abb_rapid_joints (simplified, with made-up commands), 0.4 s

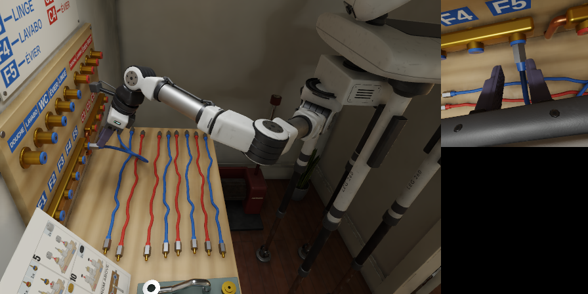R joints -48 100 83 86 -78 -75 -42, 916 48 193, 51 2 -86, 3 -100 -1, 29. Torso joints 646. Camera 737 754 709, -19 -78 -60, -98 15 12
MoveAbsJ [-48.1,99.5,82.7,85.9,-78.4,-74.6,-42.0], v10, fine, tool0;
g_MoveTo 29.0;
Set_torso [645.8];

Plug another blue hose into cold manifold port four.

MoveAbsJ [-52.9,103.6,85.4,89.6,-75.5,-82.8,-67.2], v300, fine, tool0;
